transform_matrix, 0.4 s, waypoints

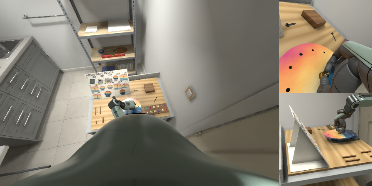R 489 75 62, 1 0 -100, 35 -94 1, 6, tips 23 37 128, 24 71 130, 8 54 76, -14 51 67. Base. Camera 99 -3 968, 53 -2 -85, -4 -100 0
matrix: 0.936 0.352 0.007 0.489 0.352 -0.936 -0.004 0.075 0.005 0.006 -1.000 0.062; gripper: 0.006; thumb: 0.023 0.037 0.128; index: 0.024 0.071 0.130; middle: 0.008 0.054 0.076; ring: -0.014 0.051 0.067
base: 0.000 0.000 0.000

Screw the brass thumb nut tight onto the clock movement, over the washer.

matrix: 0.934 0.358 0.003 0.488 0.358 -0.934 -0.003 0.075 0.002 0.004 -1.000 0.061; gripper: 0.009; thumb: 0.023 0.035 0.128; index: 0.024 0.072 0.130; ring: -0.013 0.051 0.067
